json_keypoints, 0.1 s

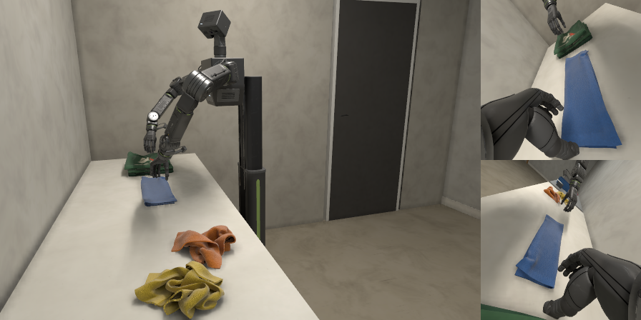R 416 -253 963, 0 0 -100, 28 96 0, 52, tips 12 7 104, 18 72 105, 3 71 105, -11 72 103, -23 74 92. L 401 224 933, 0 0 -100, -49 87 0, 57, tips 12 -5 104, 18 -74 105, 3 -74 105, -11 -74 102, -23 -75 92. Base. Camera 483 1747 1372, -28 -93 -24, -96 29 -2
{"right": {"points": [416.3, -252.6, 1082.6, 406.3, -287.4, 962.7, 426.4, -217.9, 962.6], "thumb": [12.4, 6.6, 104.4], "index": [17.7, 71.6, 105.2], "middle": [3.1, 71.5, 105.2], "ring": [-10.7, 72.2, 102.5], "little": [-23.3, 73.9, 91.9]}, "left": {"points": [400.4, 224.7, 1052.6, 381.7, 257.7, 932.5, 419.4, 191.2, 932.7], "thumb": [12.2, -4.9, 104.2], "index": [17.8, -73.7, 105.2], "middle": [3.4, -74.2, 105.1], "ring": [-10.8, -74.1, 102.1], "little": [-23.1, -75.0, 91.7]}, "base": [0.0, 0.0, 0.000]}

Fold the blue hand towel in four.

{"right": {"points": [416.3, -257.2, 1082.9, 406.2, -292.3, 962.9, 426.4, -222.3, 962.9], "thumb": [12.4, 6.2, 104.4], "index": [17.7, 71.8, 105.2], "middle": [3.2, 71.0, 105.3], "ring": [-10.7, 72.4, 102.5], "little": [-23.2, 73.3, 91.3]}, "left": {"points": [401.4, 223.5, 1052.3, 382.7, 256.9, 932.2, 420.1, 189.6, 932.4], "thumb": [12.2, -4.7, 104.2], "index": [17.7, -74.3, 105.2], "middle": [3.4, -74.3, 104.9], "ring": [-10.8, -74.3, 102.1], "little": [-23.4, -76.5, 91.7]}, "base": [0.0, -0.1, 0.000]}
